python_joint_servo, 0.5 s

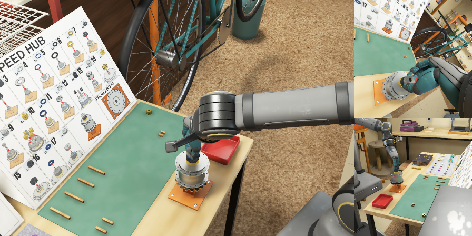R joints 3 -14 38 121 -29 58 81, 375 139 135, -1 0 -100, 84 -53 -1, 18, tips 14 24 104, 20 54 105, 5 54 105. Torso joints 441. Camera 14 538 722, 53 -51 -68, -69 -72 1
arm.servo_j([0.057, -0.245, 0.667, 2.120, -0.513, 1.020, 1.406])
arm.gripper.move(0.018)
arm.move_thumb(0.014, 0.024, 0.104)
arm.move_index(0.020, 0.054, 0.105)
arm.move_middle(0.005, 0.054, 0.105)
torso.move(0.441)

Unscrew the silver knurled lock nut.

arm.servo_j([-0.614, -0.362, -0.300, 2.256, 0.198, 0.638, -0.499])
arm.gripper.move(0.003)
arm.move_thumb(0.015, 0.044, 0.097)
arm.move_index(0.018, 0.042, 0.102)
arm.move_middle(0.005, 0.044, 0.101)
